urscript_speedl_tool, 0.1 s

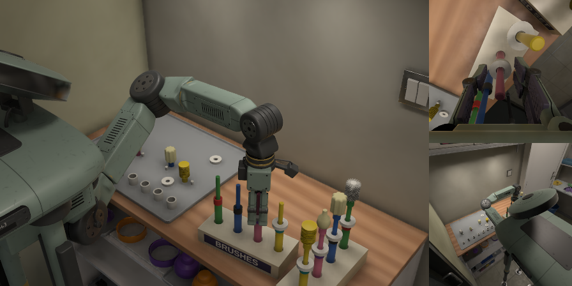R 87 856 958, 0 100 0, -11 0 -99, 46. Base. Camera 993, -1 57 82, 100 2 0

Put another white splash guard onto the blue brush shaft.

speedl(in_tool([0.000, 0.000, 0.000, 0.00, 0.00, 0.00]), a=5)
rq_move(146)
set_base([0.000, 0.000, 0.00])
